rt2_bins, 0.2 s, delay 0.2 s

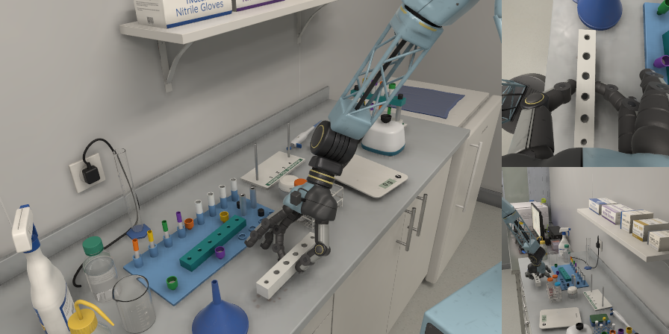R 466 295 948, -18 55 -82, 95 32 0, 26, tips 0 -26 176, 30 102 173, 0 24 178, -30 95 176. Base. Camera -106 710 1592, 76 -43 -50, -52 -85 -5

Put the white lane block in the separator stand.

0 133 129 144 127 128 129 236 128 128 128 128 127 128 128 128 128 128 128 128 128 128 128
